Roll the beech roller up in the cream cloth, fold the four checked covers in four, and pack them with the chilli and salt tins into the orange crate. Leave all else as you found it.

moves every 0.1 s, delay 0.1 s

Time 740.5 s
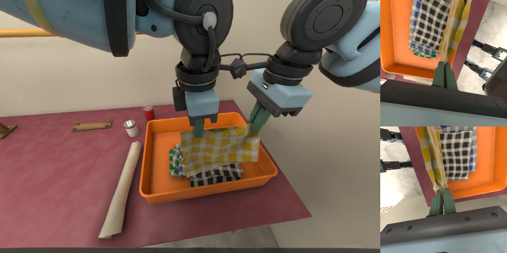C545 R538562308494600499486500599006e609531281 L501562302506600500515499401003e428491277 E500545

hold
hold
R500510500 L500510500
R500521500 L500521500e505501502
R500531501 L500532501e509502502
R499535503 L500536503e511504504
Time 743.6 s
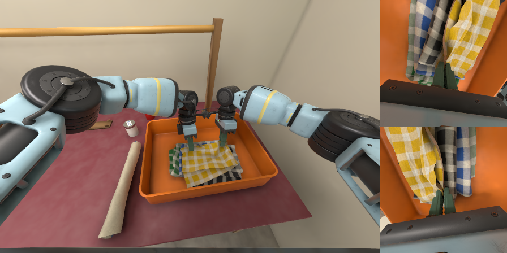C545 R533619337499594467486533593005e583559296 L497618332510594469515467407003e440538299 E500545

R498506512499500500500 L498507512
R498505510499500500500 L499505510499500500500
R499503507 L500503506
L500501503
hold
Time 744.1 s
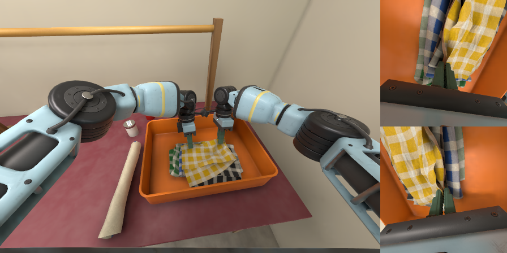C545 R532621342499594465486534593005e575560297 L497621337511594467515465407003e444544299 E500545

R500500500
hold
hold
R500501500 L500501503
L499501507
R500501501 L499501509
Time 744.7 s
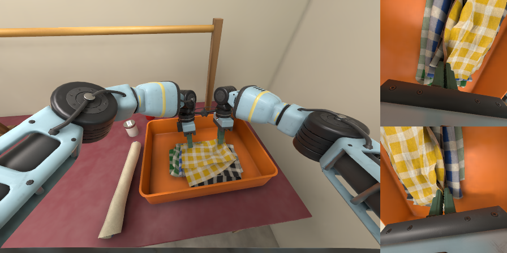C545 R532622342499594465486534593005e575560298 L496621338511594467514465407003e445545299 E500545

R500501501500500500510 L500501509500500500511
R499501502500500500509 L499501507
R499500503500500500506 L499500505500500500516
R499499505 L499499505
R500499505500500500505 L500500505500500500504
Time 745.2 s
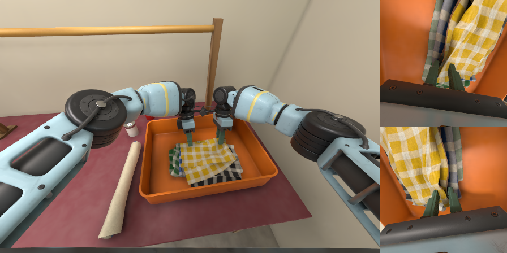C545 R532622343499594465486534593022e573560298 L496621342511594467514465407022e449549299 E500545

R500499505 L500500505
R499499506 L499499505
R498497507501500500500 L499496506501500500500
R498494508503500500500 L499493507503500500500
R499489510505500500500 L499489508505500501500
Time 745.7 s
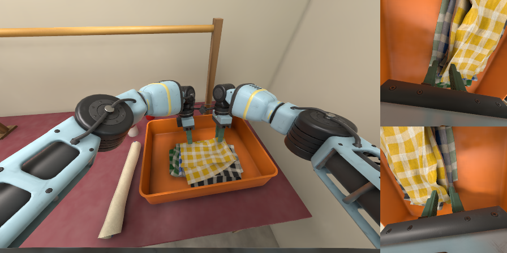C545 R532621346499594466486534593026e570560298 L496620345511594467514466407026e451551298 E500545

R499486511506500501503 L498487508506500501503
R499485509506500501500 L498486505506500501500
R499485506506500501500e509487500 L499485503506500501500
R501482503506500501500 L499484500506500501500
R503481501507500501500 L499484496507500501500
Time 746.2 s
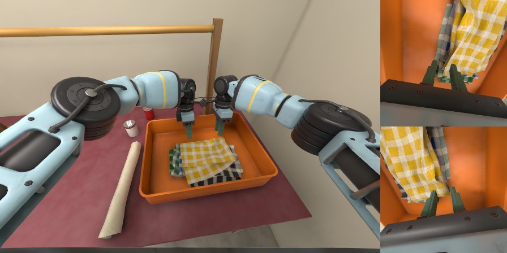C545 R531612351498597478486522597029e574554298 L495612347509597479515478404029e446540299 E500545

R504481499507500501500 L498484491507500501500
R505480498506500501500 L498484488506500501500
R505483497505500501500 L499487489505500501500
R504488497504500501500 L500491492504500500500
R502494498 L500495495
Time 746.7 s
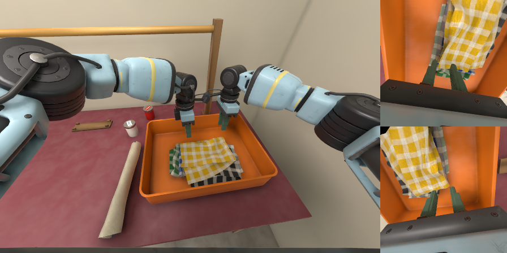C545 R534603350496599489486511598029e584549296 L494605342508599490515489402029e438526297 E500545

hold
R500500500
hold
hold
L499500498500504500500
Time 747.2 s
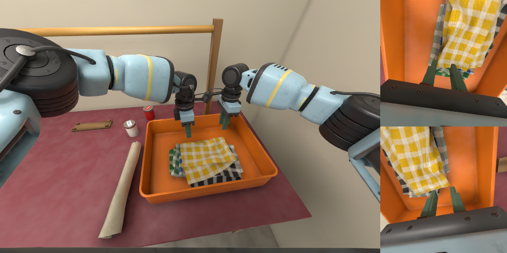C545 R534603350496599489485511598029e584549296 L494605342508599490515489402029e438525297 E500545

L498500495501508500500
L497500493502513500500
L496500491502516500500
L496501490502517500500
L496501490502517500500
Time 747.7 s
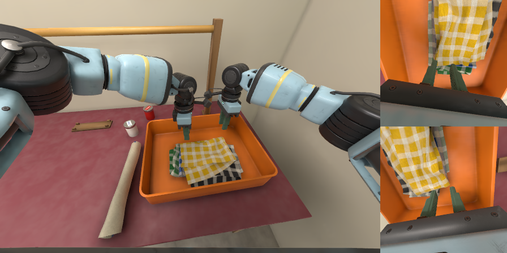C545 R534603350496599489485511598029e584549296 L493605338506599491495492400029e436524297 E500545

L496501490502517500500
L496500489502517500500
L497501489502517500500
L497501490502517500500
L497501490502517500500
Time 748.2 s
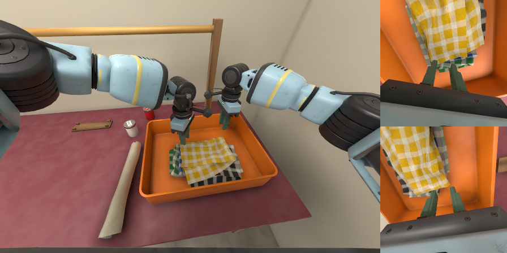C545 R534603350496599489485511598029e584549296 L491606333503600494463496407029e431522296 E500545

L498501490502518500500
L498502489502518500500
L498503489502517500500
L498502490502517500500
L498502490502517500500
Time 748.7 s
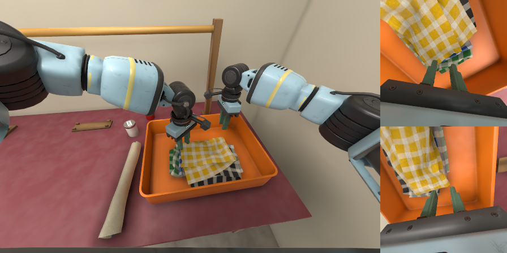C545 R534603350496599489485511598029e584549296 L490607327501600498435499424029e428520295 E500545

L499503489502517500500
L500505488501517500500
L500507488500517500500
L499510489500517500500
L499512489500517500500
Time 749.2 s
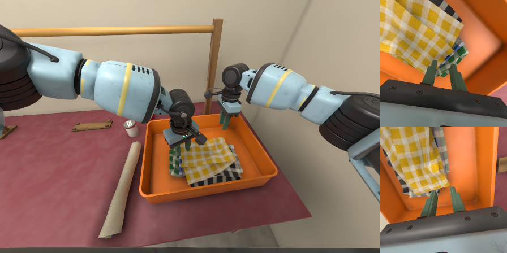C545 R534603350496599489485511598029e584549296 L489609321501600500414500449029e426520295 E500545

L499514488500517500500
L500515487500517499500
L500516488500517499500
L500513490500513500500
L500509494500509500500
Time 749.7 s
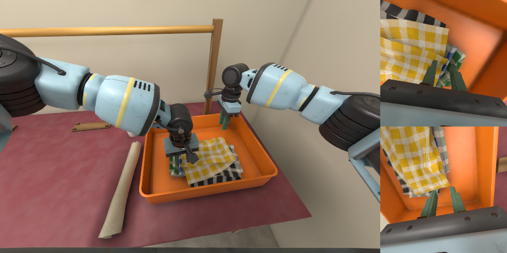C545 R534603350496599489485511598029e584549296 L489618315501600500402501480029e425525296 E500545

L501505496500505500500
hold
hold
hold
L499503502
L498508503
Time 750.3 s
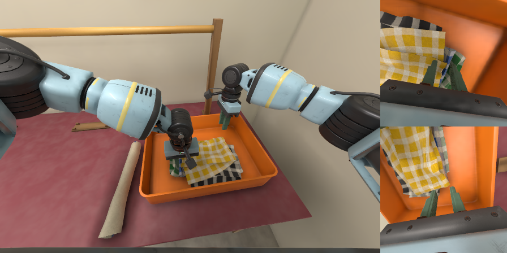C545 R534603350496599489485511598029e584549296 L489619314501600500401501484029e425526297 E500545

L498511503
L499512503
L500511502
L500509501
L500506500
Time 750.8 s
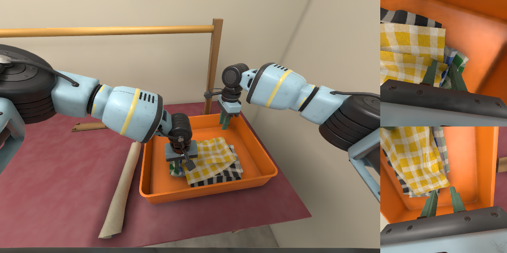C545 R534603350496599489485511598029e584549296 L489625315501600500401500484029e426529298 E500545

hold
L500501500
L500501500
hold
hold
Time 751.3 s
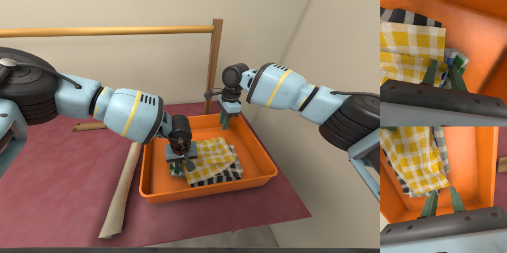C545 R534603350496599489485511598029e584549296 L488626315501600500401501484029e426530298 E500545

L501500500500500501495
L502500500500500501489
L502499500
L502499500500500500494
L503499501
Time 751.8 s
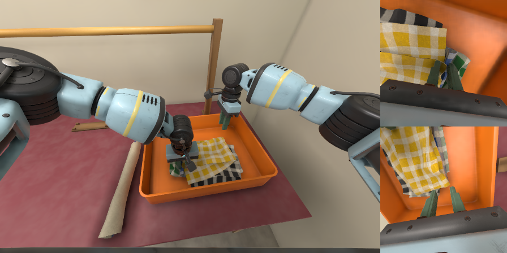C545 R534603350496599489485511598029e584549296 L489626315500600500401500484012e427530298 E500545

L503500501500500500488
L502500500
L502499500
hold
hold
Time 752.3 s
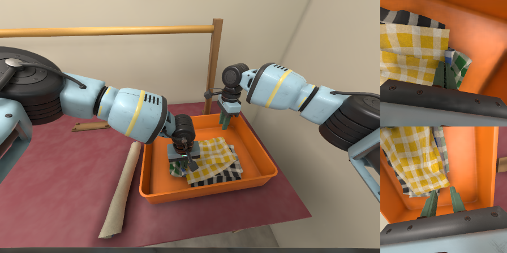C545 R534603350496599489485511598029e584549296 L490626315500600500401500484002e428531298 E500545

hold
L500499500
L500495500
L500492500
L499491499
L499492499
hold
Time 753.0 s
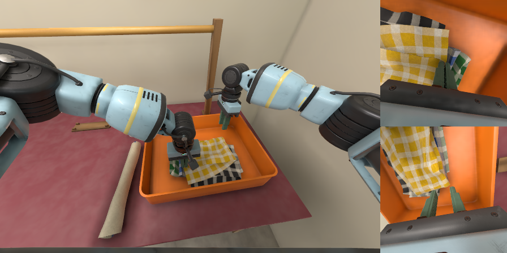C545 R534603350496599489485511598029e584549296 L490623315500600500401500484002e427529298 E500545

hold
L500500500
hold
L500499500
L500496499
L501493498
L501490498
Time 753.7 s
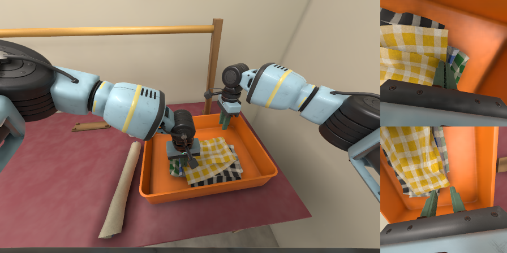C545 R534603350496599489485511598029e584549296 L490620315500600500401500484002e427527297 E500545

L501489497
L502489496
L502490496
L502491495
L502492494
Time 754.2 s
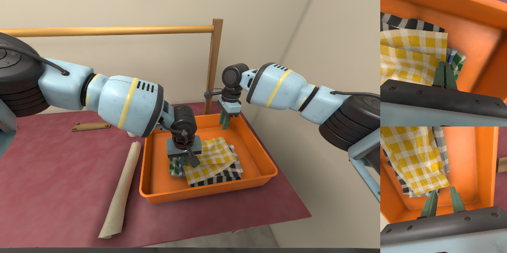C545 R534603350496599489485511598029e584549296 L491615313500600500401500484002e426524296 E500545

L503493492
L503494491e503490497
L503496492e502493498
L502497495e501497499
hold
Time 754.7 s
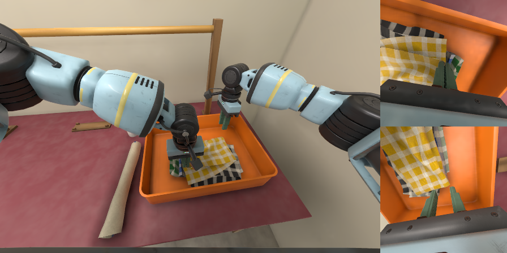C545 R534603350496599489485511598029e584549296 L493612309500600500401500484002e427521295 E500545

hold
hold
hold
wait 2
L501501497
L502502494
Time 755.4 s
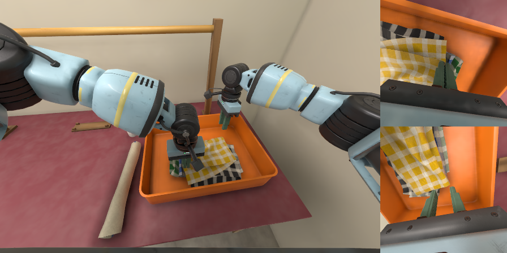C545 R534603350496599489485511598029e584549296 L493611308500600500401500484002e427520295 E500545

L503503491
L503504491
L503506492
L502507493
L502508495
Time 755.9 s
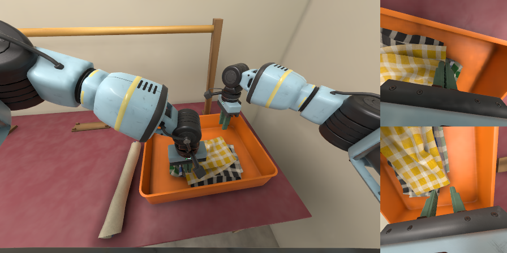C545 R534603350496599489485511598029e584549296 L494614304500600500401500484002e429521295 E500545

L501508497
L501510497
L501511497
L501513498
L501513499
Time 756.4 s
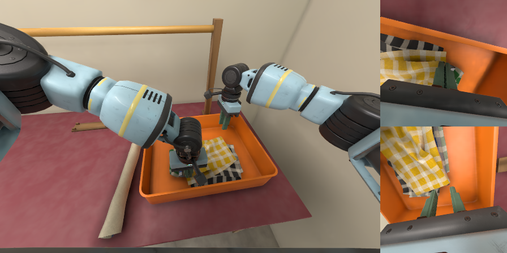C545 R534603350496599489485511598029e584549296 L495619302500600500401500484002e431523296 E500545

L500510499
L500507500
L500504500
hold
hold
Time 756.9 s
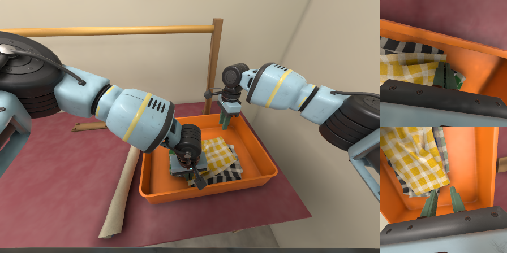C545 R534603350496599489485511598029e584549296 L495623302500600500401500484002e432526297 E500545

L499501500500500499510
L497502499500500499520
L496502499500500500500
L495501500500500500509
L495499500
